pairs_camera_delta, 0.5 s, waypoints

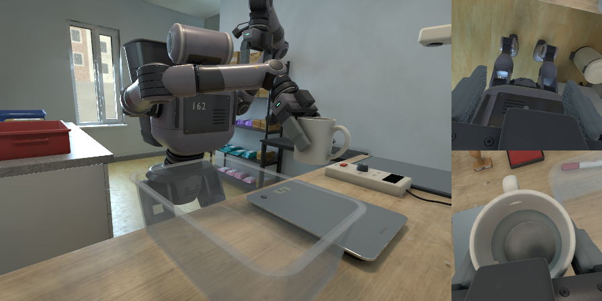R 197 -18 500, 37 84 -40, -82 9 -57, 82. L 100 -260 762, -4 97 23, -76 12 -63, 94. Camera 292, 4 -97 -23

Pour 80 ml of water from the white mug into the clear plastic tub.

R: position x=-107 y=+6 z=-50 rotation rx=+0.1 ry=+0.2 rz=+0.1 grip=-10 | L: position x=+0 y=+0 z=+0 rotation rx=+0.0 ry=+0.0 rz=-0.1
